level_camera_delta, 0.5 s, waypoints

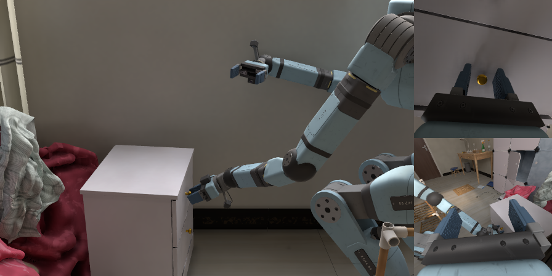R 146 403 1690, -52 7 -85, -86 -9 51, 94. L -46 837 1558, -86 49 9, -10 0 -99, 45. Camera 916, 0 36 93, 100 -1 0

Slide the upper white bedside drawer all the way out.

R500500500 L493501501500501500460
